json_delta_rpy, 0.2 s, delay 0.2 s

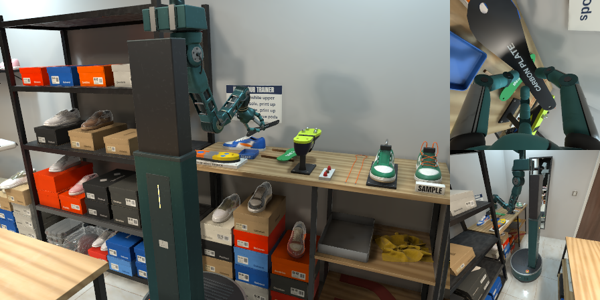R 569 -117 159, 57 -46 -68, 18 -74 65, 32, tips 0 -21 152, 25 15 154, -19 11 152. Base. Camera -1141 -853 559, 84 47 -27, 48 -87 -3

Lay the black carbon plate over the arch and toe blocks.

{"arm": {"position": {"x": -5.3, "y": 12.7, "z": 3.9}, "rotation": {"roll": -7.7, "pitch": 1.8, "yaw": 11.3}, "grip": 0.11, "middle": {"middle_x": 1.0, "middle_y": 0.0, "middle_z": 0.0}}}
